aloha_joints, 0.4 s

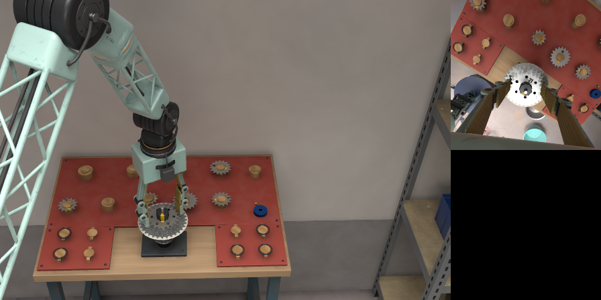R joints 29 37 115 0 27 -55, 627 -338 132, 0 0 -100, 44 -90 0, 87. Torso joints 156. Base. Camera -513 -428 1343, 76 -5 -65, -4 -100 3
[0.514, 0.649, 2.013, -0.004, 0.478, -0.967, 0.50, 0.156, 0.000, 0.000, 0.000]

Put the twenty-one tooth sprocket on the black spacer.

[0.514, 0.650, 2.012, -0.001, 0.478, -0.969, 0.58, 0.156, 0.000, 0.000, 0.000]
